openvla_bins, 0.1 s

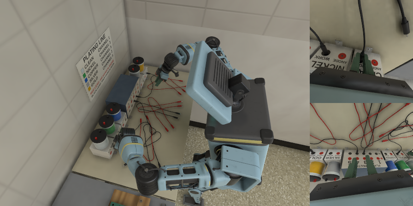R 14 -140 1275, -43 60 67, 7 76 -64, 26. L -237 271 1151, -42 49 76, -25 74 -62, 11. Base. Camera 1109, 1 -64 -77

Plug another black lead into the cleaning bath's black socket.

128 128 128 128 128 128 60 125 128 128 128 128 128 0 128 128 128
